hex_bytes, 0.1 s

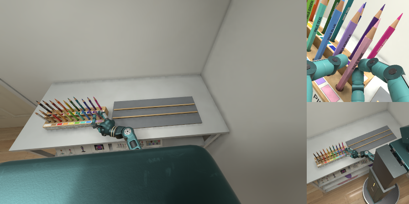R -339 621 389, -64 1 77, 77 0 64, 12, tips 0 -26 152, 8 4 153, -7 4 153. Base. Head 85 52. Camera 717, 0 79 62, 100 0 0

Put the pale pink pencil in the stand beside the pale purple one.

8058087D8800800800E7C80081C7FE84D8317F87AD82D802800800800800800
